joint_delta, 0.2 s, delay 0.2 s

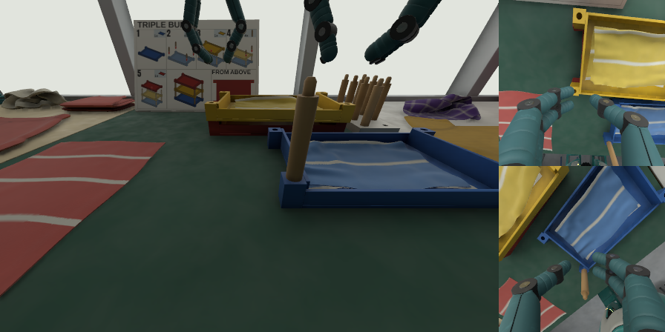R joints 112 62 -63 122 -76 96 41, 402 -109 160, 0 1 -100, -70 -71 -1, 31, tips 0 -25 146, 12 23 147, -12 24 146. L joints 121 43 -77 72 -79 94 -34, 582 64 159, 0 0 -100, 0 -100 0, 22, tips 0 20 145, 12 -19 146, -12 -19 146. Torso joints 397. Base. Head 0 32. Camera 187 0 145, 85 0 -53, 0 -100 0

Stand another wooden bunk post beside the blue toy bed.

R466567504387475518315499t500500500i500500500m500500501 L500500500500500500500499t500500501i500499500m500499500
